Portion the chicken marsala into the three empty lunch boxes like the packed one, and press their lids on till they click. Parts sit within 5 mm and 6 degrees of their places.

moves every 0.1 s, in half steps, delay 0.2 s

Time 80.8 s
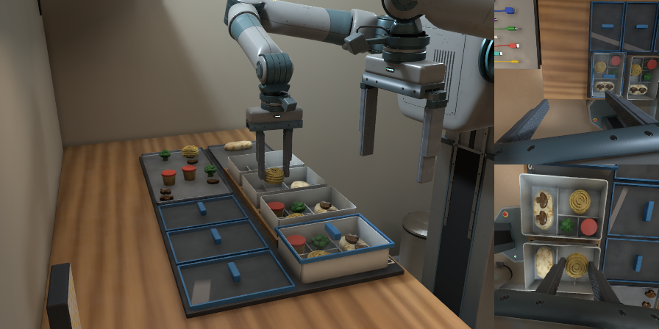C521 R518619533500600501402500479052e501524611 L562576438500600500456500590128e641526411

hold
R500502502
R500522500
R500546500
R502564502
R502568502
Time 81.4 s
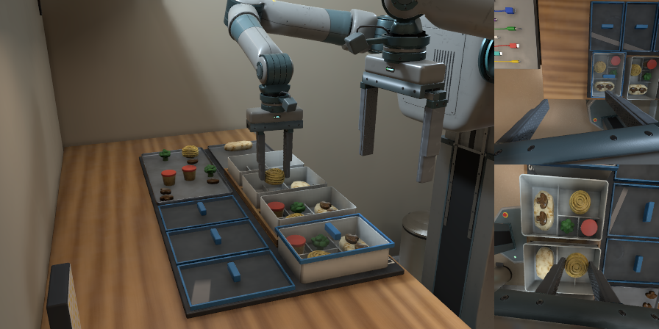C521 R518620533500600500402500479052e501525611 L562576438500600500456500590128e641526411

R500558502
R502544502
R502528502
R501516504500500500506
hold
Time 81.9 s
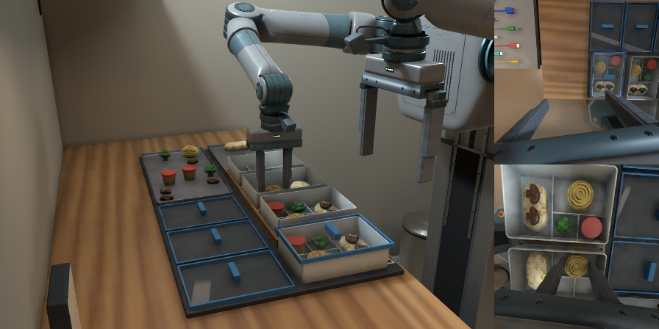C521 R518632532500600500402500479052e500533609 L562576438500600500456500590128e641526411

hold
hold
hold
R502498502
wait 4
R501498504
hold
hold
R501480504
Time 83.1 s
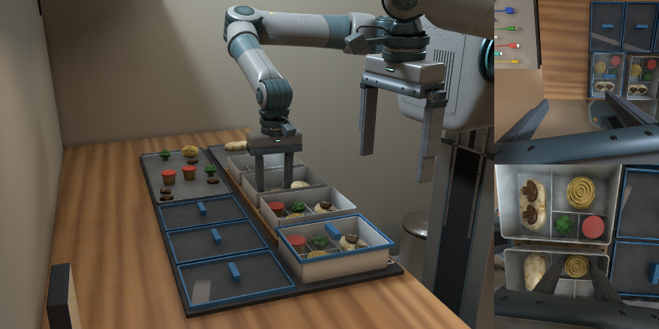C521 R518634532500600500402500479058e500534609 L562576438500600500456500590128e641526411

R500460502
R500438502
R497426505e505450513
R480426520e504452529
R454434537500498500490
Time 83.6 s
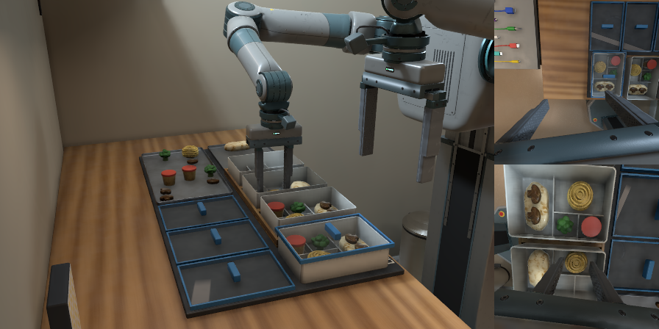C521 R518628533500600500402500479058e500531610 L562576438500600500456500590128e641526411

R422456562
R398476581500496500500
R381494594500496500500
R376504599500494500500
R373510601e503520586
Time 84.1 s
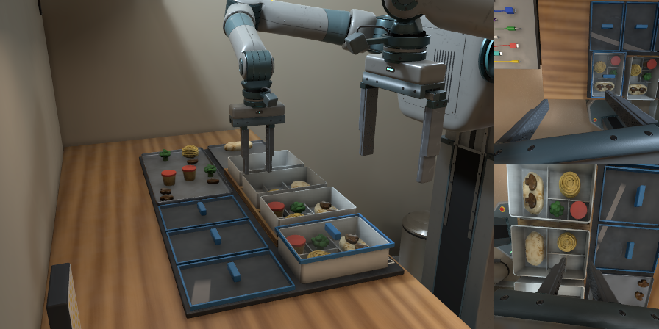C521 R506618542500600500403500477048e501525621 L562576438500600500456500590128e641526411

R374514599500494502500e505520577
R374514599
R374516599500494502500
R381516594
R393518586502494500500
